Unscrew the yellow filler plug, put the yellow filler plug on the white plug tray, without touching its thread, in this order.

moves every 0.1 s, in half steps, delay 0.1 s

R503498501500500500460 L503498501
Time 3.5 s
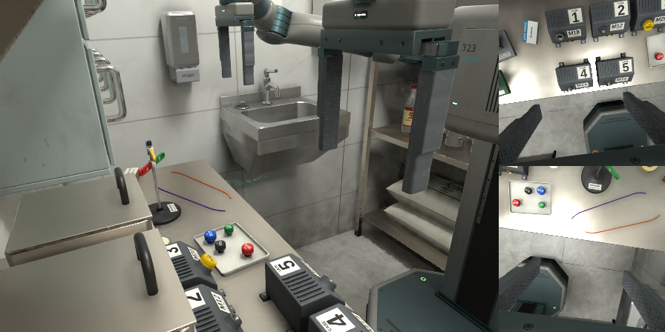C523 R486533471500600500457500590128e516502542 L527538340500600500457501590128e600506315

R504502491498502501460
R505510479499508503460e498496492
R506526452498516508466e493498479
R506542422494528514500
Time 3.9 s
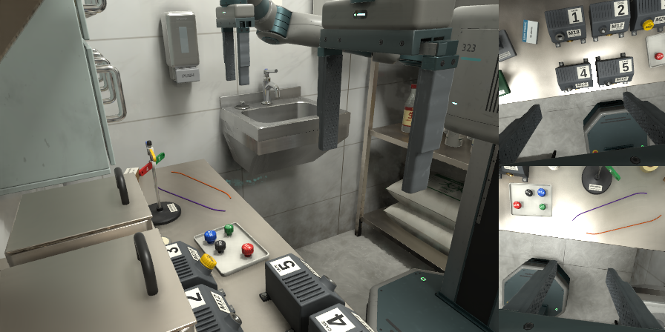C523 R486535468498600499461500592054e516502541 L527538340500600499457501590128e600506315

R506556397488536520500
R507564385482540526500
R504566380478540530500
R504566380472540533500
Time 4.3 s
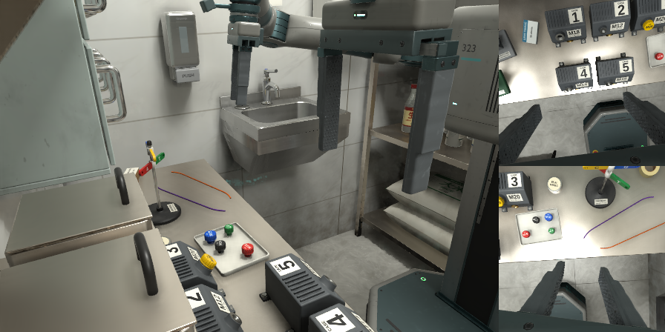C523 R487546449483598493483504599054e513506533 L527538340500600500457501590128e600506315

R501566379469540535500
R500566377466540534500
R498566378463538533500
R498566378461536532500e486560428
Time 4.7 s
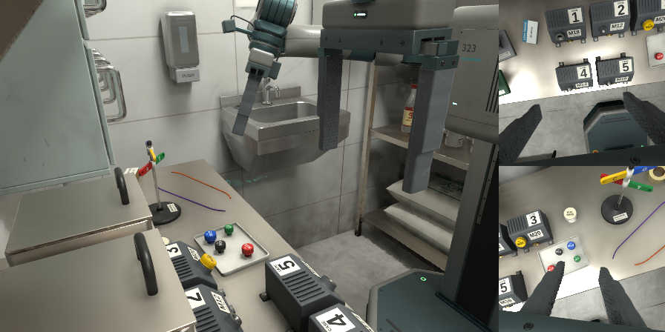C523 R486558428461590483505521598054e510514523 L527538340500600499457501590128e600506315

R498568381460536531500
R496568382460534526500 L503498501
R492570384461534521500
R491572385461532516500
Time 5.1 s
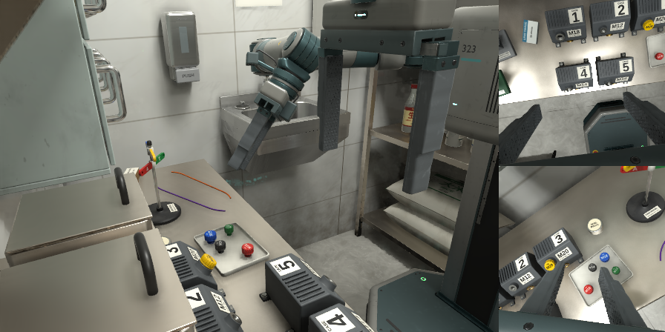C523 R485571407443578474520544587054e509527508 L527538340500600500457501590128e600506315

R486576389464532508500e515588408
R485580395466530500500e521582407
R478578408472528494500e524572417
R473574424476526493500e524564430
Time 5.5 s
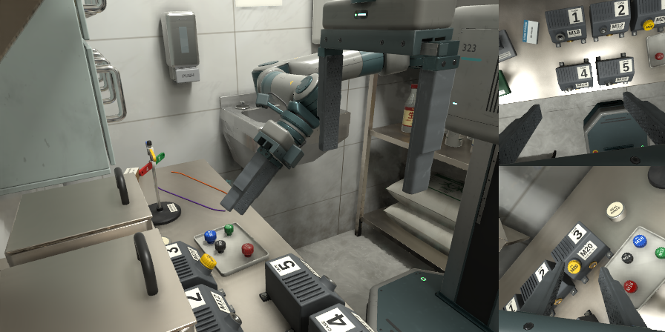C523 R482585388436571470535561572054e512541492 L527538340500600500457501590128e600506315

R472558447481520494500
R474540468486514496500
R482522487
hold
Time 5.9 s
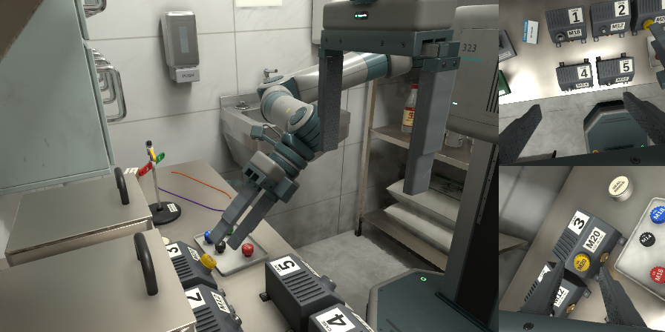C523 R478593380436571471544565562054e515548485 L527538340500600500457501590128e600506315

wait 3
R501498502
R501496502
R502496504
hold
hold
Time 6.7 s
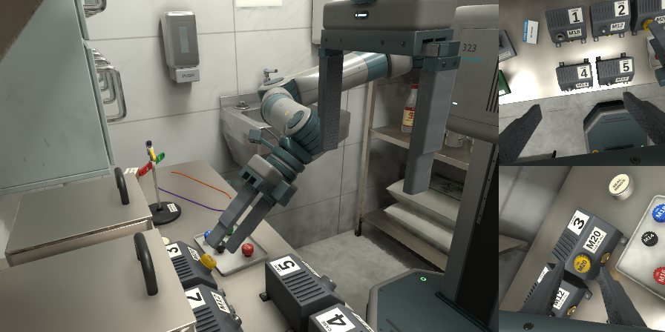C523 R477594380436571470543565562054e515548485 L527538340500600500457501590128e600506315

hold
R493506499
R484516495
R476526490497500499500
R471530488
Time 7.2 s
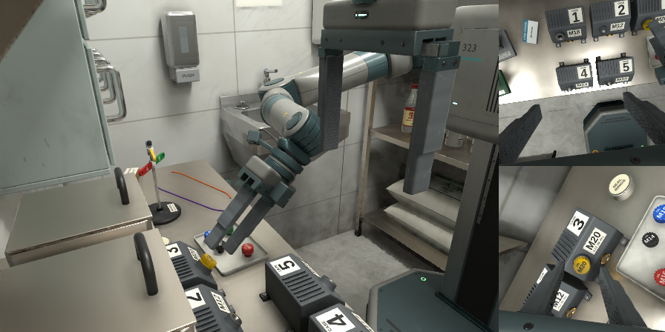C523 R476596380436571470544565562054e515549484 L527538340500600500457501590128e600506315

R475526491
R484518495
R492508498
hold
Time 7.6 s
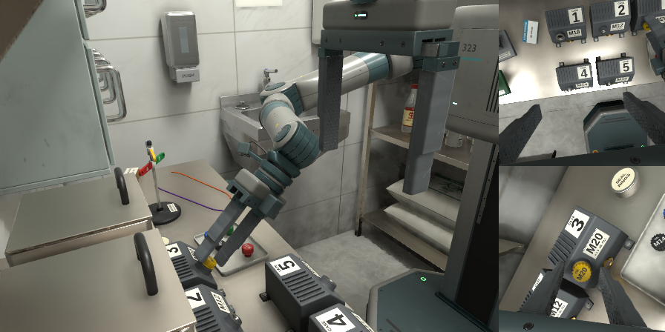C523 R471600378436571470544566561054e516551483 L527538340500600500457501590128e600506315

hold
hold
R501496502500502500460
R501496502500502500460
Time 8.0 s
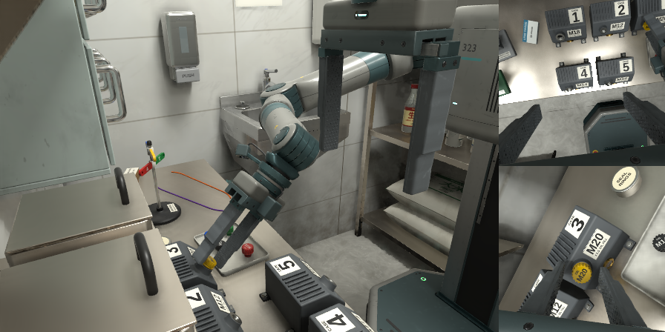C523 R471600378436571470544566561034e516551483 L527538340500600500457501590128e600506315

R503496501500500500466
hold
R503496501504494503500
R503496501530468514500e491466496
R503496501558436528500
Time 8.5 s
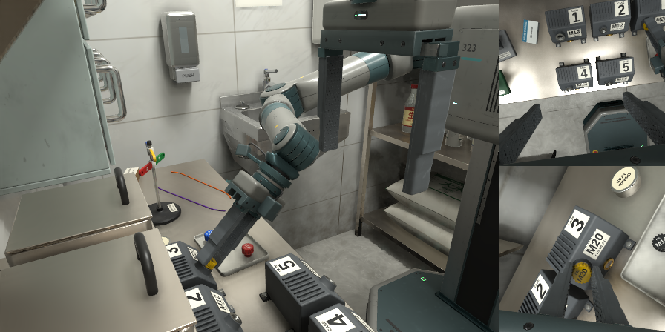C523 R471600378436571470543565563029e516550483 L527538340500600500457501590128e600506315

R504496503579412537500e482422492
R504496503588404541500
R504498503588402541500e488414482
R504498503588404541500
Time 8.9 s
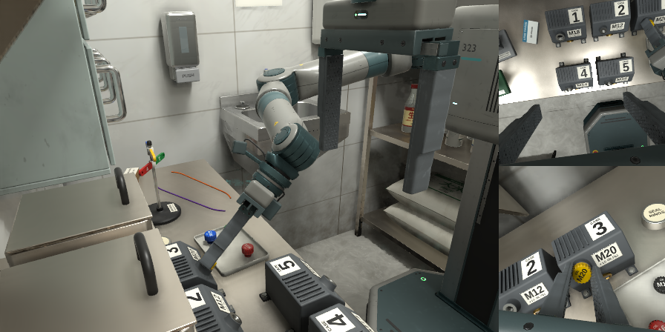C523 R471600378436571470490531595029e513536482 L527538340500600500457501590128e600506315

R505498504588404541500
R505498504588404541500e501422472
R505498504588404541500
R505498504588404541500
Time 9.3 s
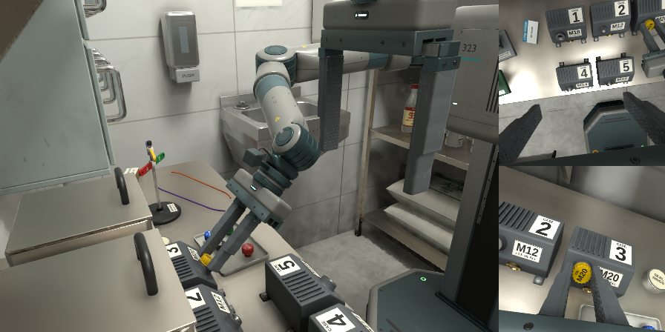C523 R471600377436570470437473573029e512522477 L527538340500600500457501590128e600506314

R505498504588404541500e513424461
R503496505588404541500
R504496507588404541500e523420454
R504496507588404541500
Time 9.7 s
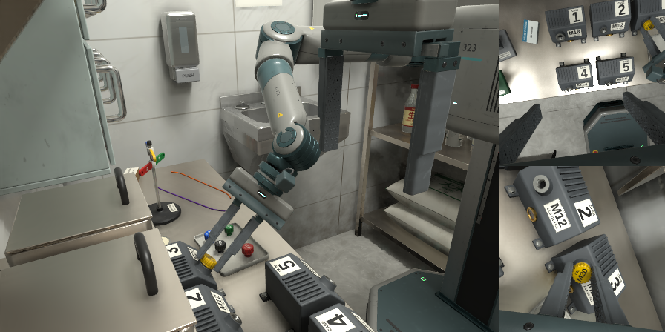C523 R471600377436571470425434503029e515508471 L527538340500600500457501590128e600506315

R504496507588404541500
R504496507588404541500e537434442
R504496507588404541500e543436436
R504494507589404543500e548440433
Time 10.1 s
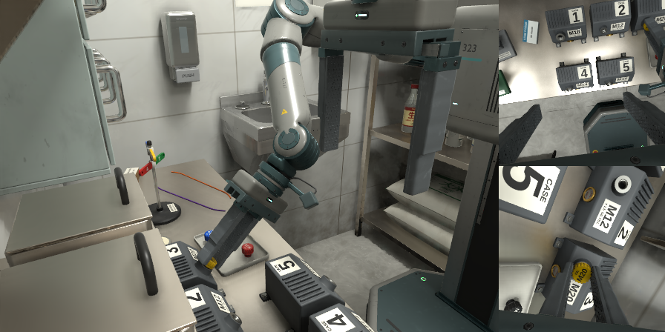C523 R472600377436571470463437431029e521495462 L527538340500600500457501590128e600506315

R503494505588404541500e540456447
R503494505588404541500e523478467
R503494505588404541500e509496484
R503494505588404541500e503500496
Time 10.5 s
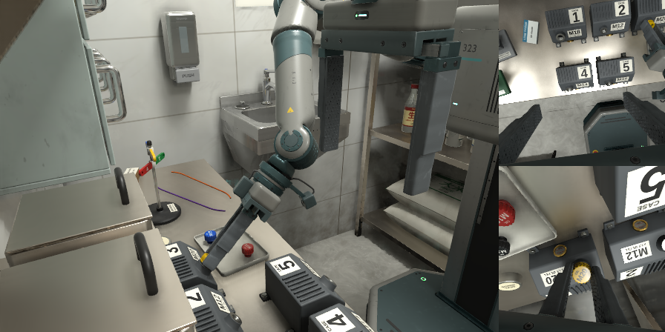C523 R472600377436571470525482405029e526489455 L527538340500600500457500590128e600506315

R503492505588404541500e501502497
R503492505588404541500e501502497
R503494505588402541500e500506496
R503494505588402541500e499506498
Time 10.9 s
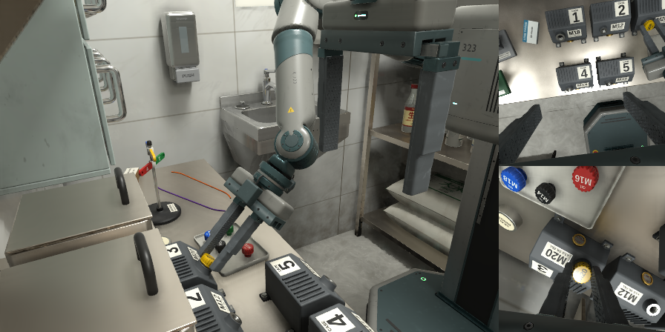C523 R472600378436571470571539441029e526489455 L527538340500600500457500590128e600506314

R505494504588402541500e499506498
R505494504582408538500e499504498
R505494504557436526500e499504498
R505494504530468514500
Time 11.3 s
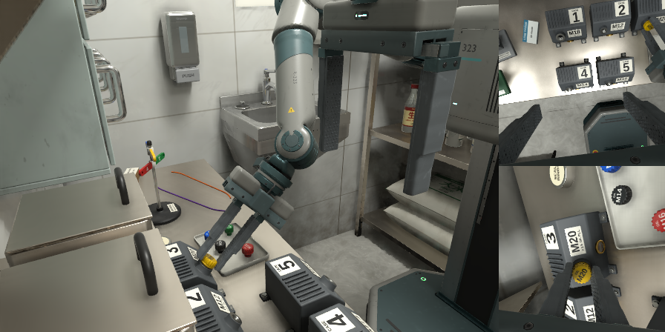C523 R471600378436571470571570513029e526489455 L527538340500600500457500590128e600506314

hold
hold
R505494504500500500500
hold
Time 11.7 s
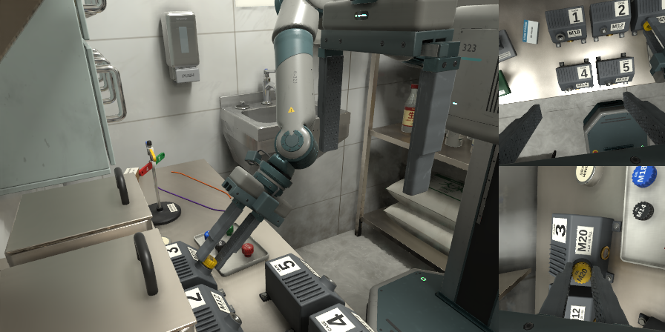C523 R471600378436571470566571525029e526489455 L527538340500600500457500590128e600506314

hold
R505494504500502500515
hold
hold
hold
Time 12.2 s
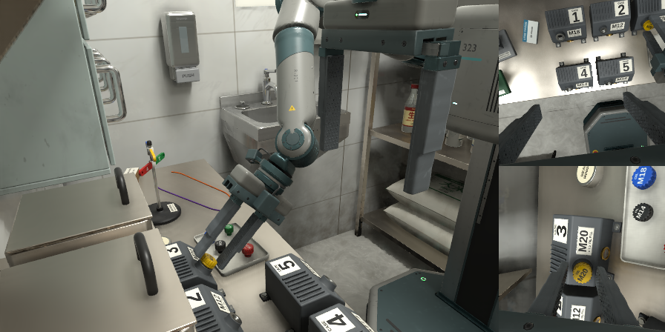C523 R472599378436571471566571525044e527488455 L528538340500600500457500590128e600506315

R503502501494504497500e490516510
R504500500470530486500e458554552
R501498502443560474500e438588579
R497498504425584465500
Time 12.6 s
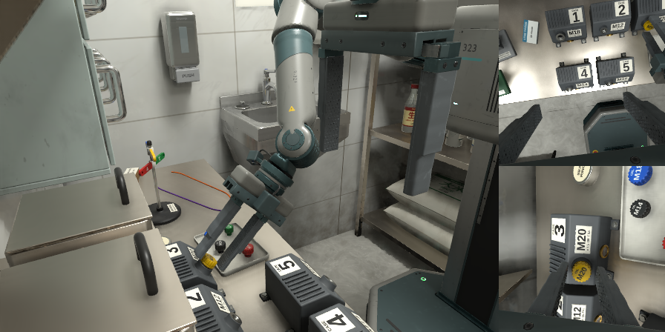C523 R473600378436571470571569511044e521495462 L528538340500600500457500590128e600506315

R496496505416594461500
R499498503413596460500
R501496502411598461500
R501498502411598461500
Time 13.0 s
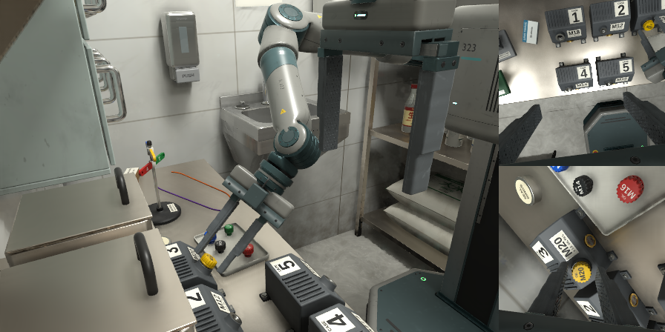C523 R472600378436571471571539441044e515509472 L527538340500600500457501590128e600506314

R499498503411598461500
R499498503411596461500
R500498500411596461500
R501498502411596461500
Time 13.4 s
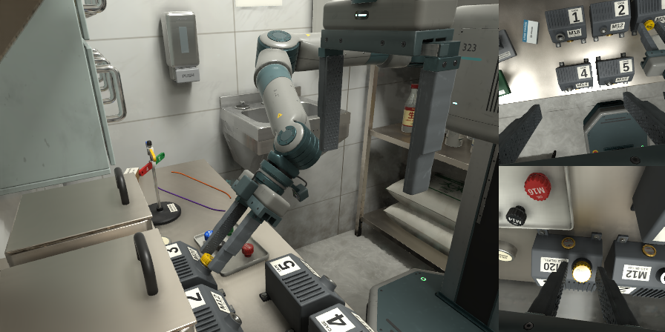C523 R472600378436571471524482405044e512524478 L527538340500600500457500590128e600506314

R501498502411596461500e503584519
R499498503411596461500
R500498500413596460500
R500498500413596460500
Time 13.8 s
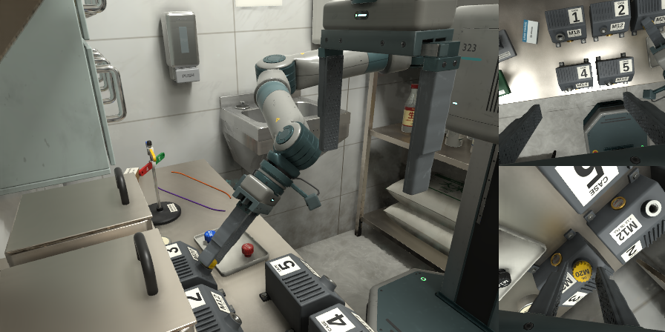C523 R472600378436571470463437432044e513538482 L527538340500600500457500590128e600506314

R501498502413598460500e519582506
R501498502411598461500
R501498502411598461500
R501500502411596461500
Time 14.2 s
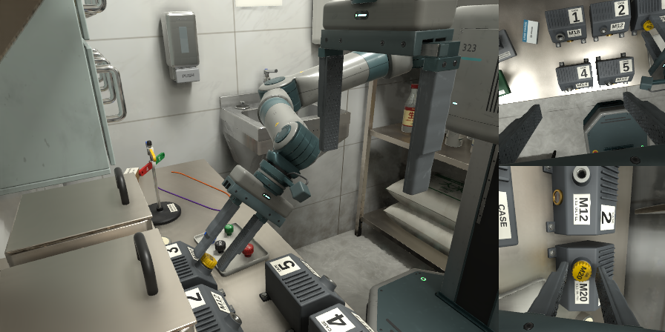C523 R472600378436571471425434504044e517553483 L527538340500600500457500590128e600506315

R501498502413596460500e535580488
R501498502413596460500
R501498502413598460500
R501500502411598461500
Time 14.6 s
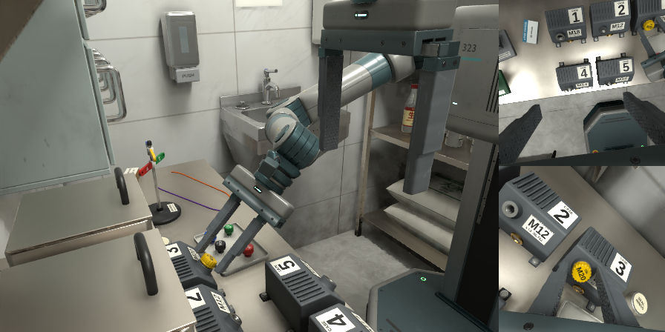C523 R472600378436571470437474573044e523567481 L527538340500600500457501590128e600506315

R501498502411598461500e553574472
R501498502411598461500
R501498502411596461500
R499500503413596460500
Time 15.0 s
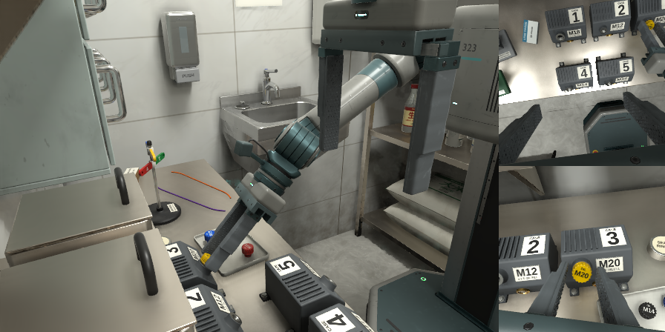C523 R472600378436571470491531595044e533580476 L527538340500600500457501590128e600506315

R499498503417594463500e564558454
R499498503440568473500
R501498502468536487500
hold
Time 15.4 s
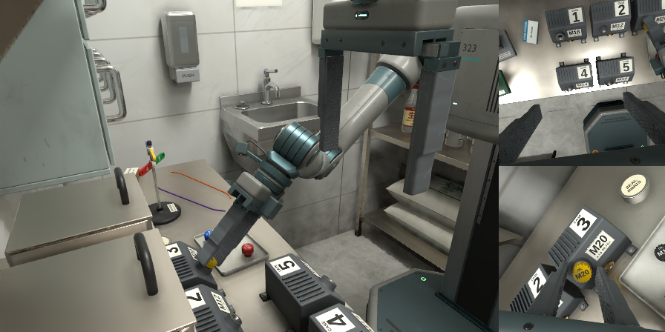C523 R472600378436571470542564564044e542588470 L527538340500600500457500590128e600506315

hold
hold
R501498502500500500460
R501498502500500500460
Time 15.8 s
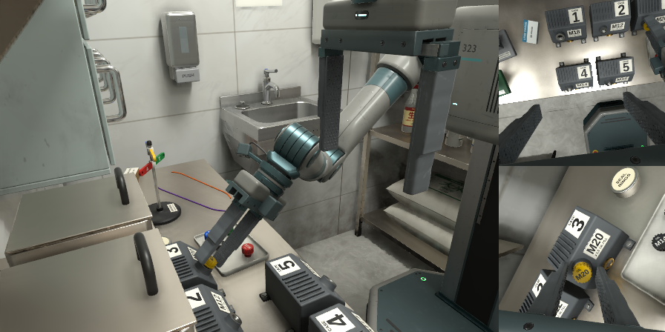C523 R472600378436571471544566561043e542588470 L527538340500600500457500590128e600506315

R501498502500500500470
hold
R501498502504496503500
R501496502527470513500
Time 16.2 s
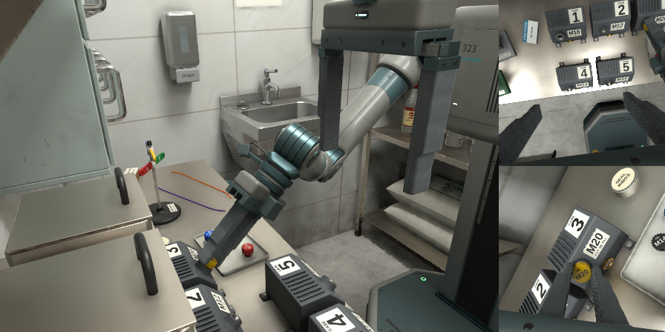C523 R472600378436571471544565562029e542588470 L527538340500600500457501590128e600506315

R501496502554438525500
R503496501576416536500e438442540
R503496501585406541500
R503496501587404540500
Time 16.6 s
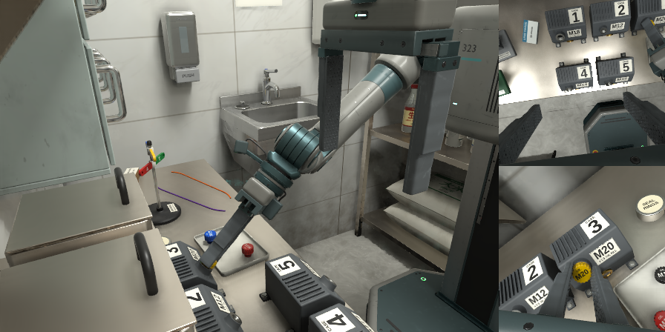C523 R472600378435570470499538593029e533580476 L527538340500600500457501590128e600506315

R504496503587404540500
R504496503587404540500
R504496503590404541500e449418518
R504496503590404541500
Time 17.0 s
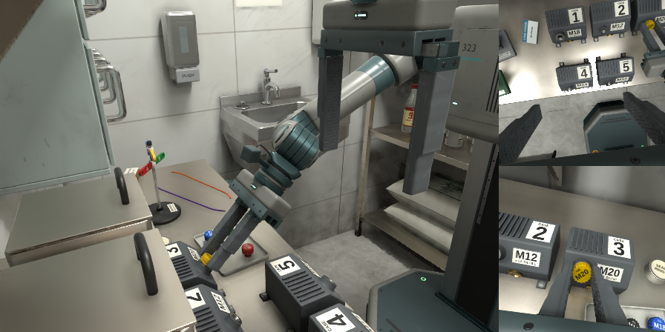C523 R472600378436570470443481580029e523567481 L527538340500600500457501590128e600506315

R504496503590404541500
R504496503588404541500
R504496503588404541500e469412501
R505496504588404541500
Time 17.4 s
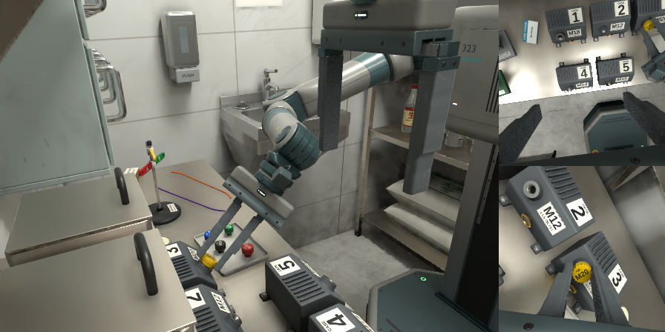C523 R472600378436570470424437514029e517553483 L527538340500600500457501590128e600506315

R505496504588404541500
R505496504588406541500
R505496504590406541500
R505496504590404541500
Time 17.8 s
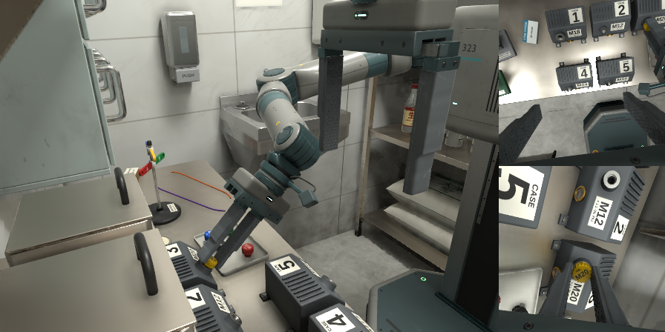C523 R472600378436570470455434440029e513538482 L527538340500600500457501590128e600506315

R505496504590404541500
R505494504590404541500e498416476
R505494504590404541500
R505494504590406541500
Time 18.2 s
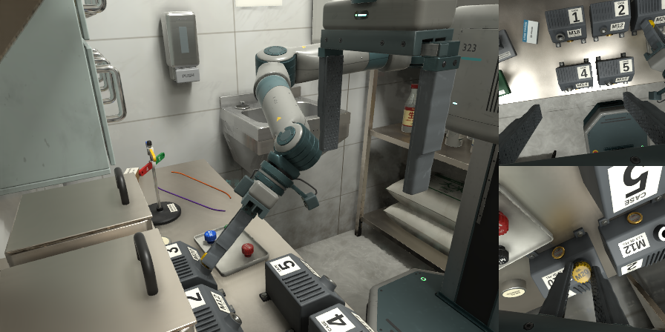C523 R472600378436570470517475405029e512524479 L527538340500600500457501590128e600506314

R505494504588406541500
R505494504588406541500
R505494504590404541500e520422453
R505494504590404541500
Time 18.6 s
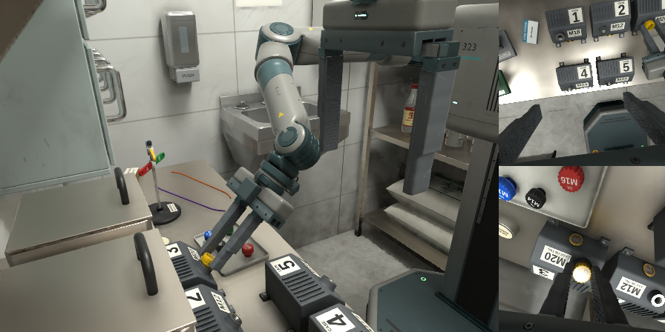C523 R472600378436571470567532432029e514510473 L527538340500600500457501590128e600506314

R505496504590404541500
R505496504588404541500
R505496504585408541500
R505496504561434529500
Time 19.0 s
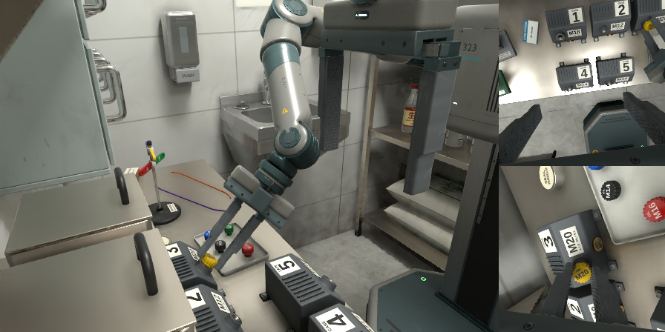C523 R472600378436571470573568504029e519497464 L527538340500600500457500590128e600506314

R505496504534466516500
hold
hold
hold
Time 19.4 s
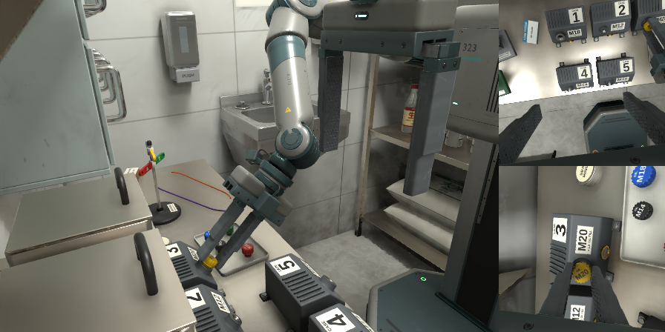C523 R472600378436571470566571525029e521494461 L527538340500600500457500590128e600506315

R505496504500500500516
hold
hold
hold
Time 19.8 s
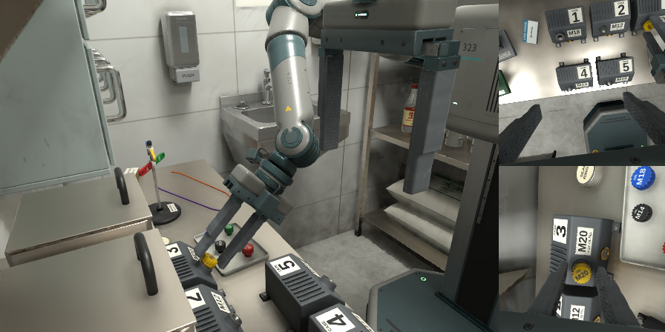C523 R472599379436571470566571525045e521494462 L527538340500600500457501590128e600506315

R504500498496506497500
R502500499473530487500
R503498501444562476500
R501498502422584465500e469562544
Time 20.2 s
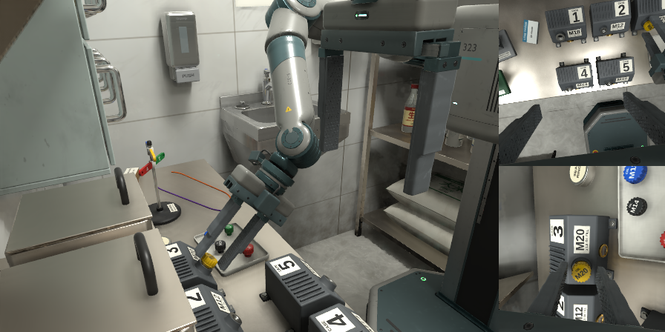C523 R472599378436571471573568504045e520497464 L527538340500600500457500590128e600506314

R499498503414594462500
R499498503411596461500
R501498502411596461500
R501496502411596461500
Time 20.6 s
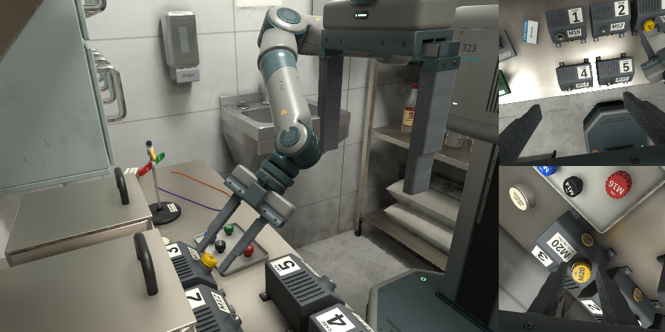C523 R472600378436571471567533433045e515509472 L527538340500600500457500590128e600506315

R501498502411596461500
R499498503411596461500
R499498503411596461500e494582528
R499498503410598459500
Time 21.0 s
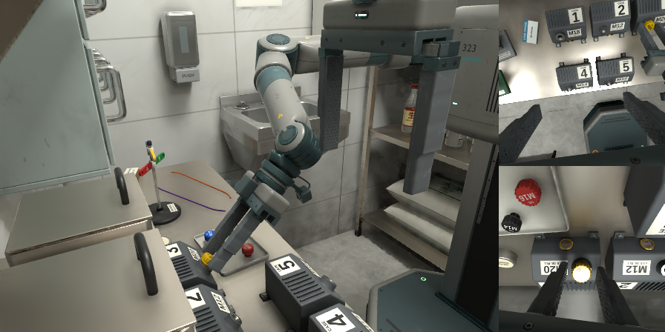C523 R472600378436571471517476404045e512524479 L527538340500600500457500590128e600506315

R500498500410598459500
R501498502411598461500
R501498502413596460500
R501498502413596460500e514582506
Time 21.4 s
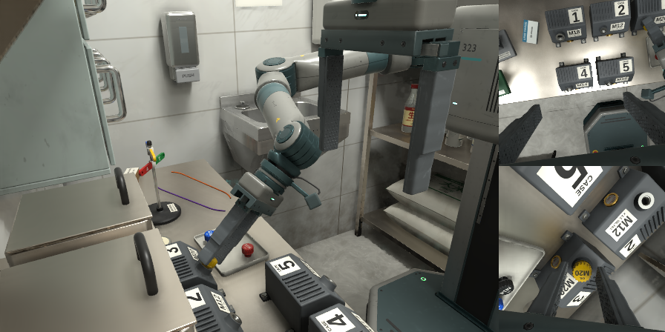C523 R472600378436571471455435439045e513538482 L527538340500600500457501590128e600506315

R500498500411596461500
R500498500411596461500
R501500502411596461500
R501498502413598460500e531582495
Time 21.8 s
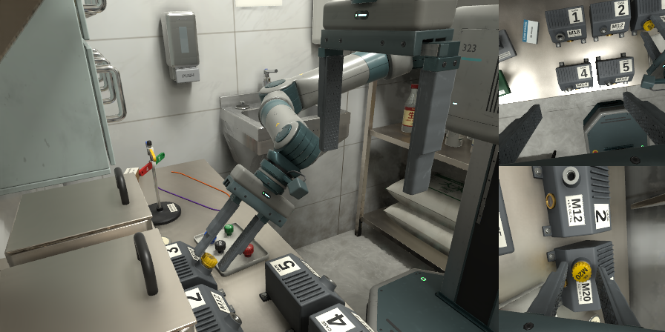C523 R472600378436571470424437513045e517553483 L527538340500600500457500590128e600506315

R501498502413598460500
R500498500413598460500
R501500502411596461500
R501500502411596461500e548578479
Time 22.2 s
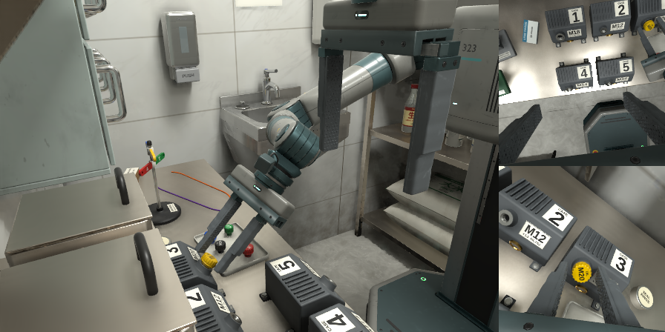C523 R472600378436571470442481579045e523567481 L527538340500600500457501590128e600506315

R499498503411598461500
R501498502413598460500
R501498502413598460500
R499498503413596460500e566564458
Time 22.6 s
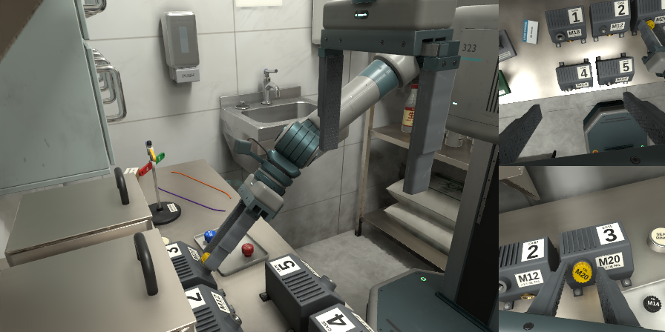C523 R472600378436571470499538593045e533580476 L527538340500600500457501590128e600506315

R499498503415594464500
R500500504438568474500
hold
R501498502489512497500
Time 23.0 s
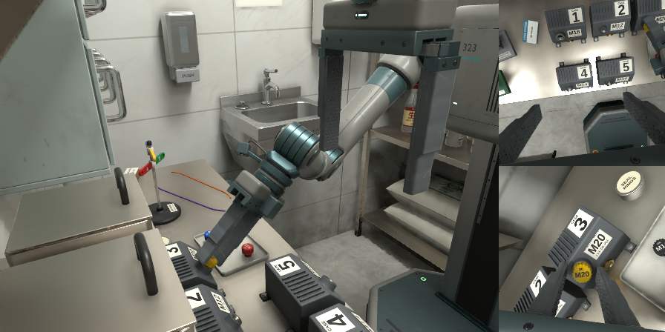C523 R472600378436571470543565562045e543589470 L527538340500600500457500590128e600506315

hold
R501496502
R501496502501500502460
R501498502500500500460
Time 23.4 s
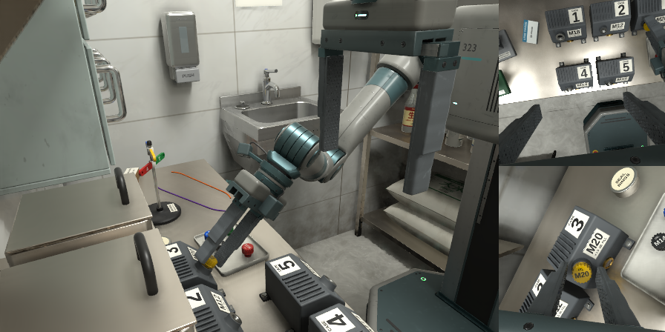C523 R472600378436571470544566561037e543589470 L527538340500600500457501590128e600506315

R501498502500500500463
hold
R501498502504496503500
R501496502527470513500e471478518
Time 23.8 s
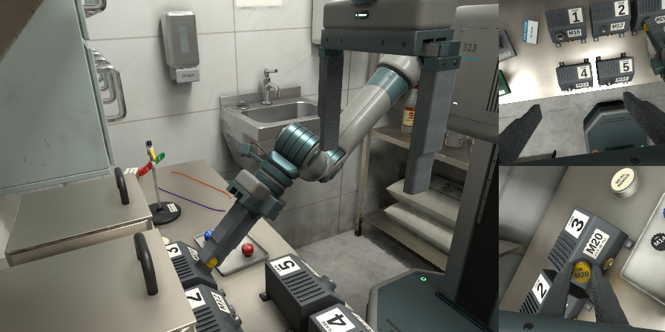C523 R472600378436571471544566562029e543589470 L527538340500600500457501590128e600506315

R503496501554438525500
R503496501576416536500
R503496501585406541500
R504496503588404541500e435426535
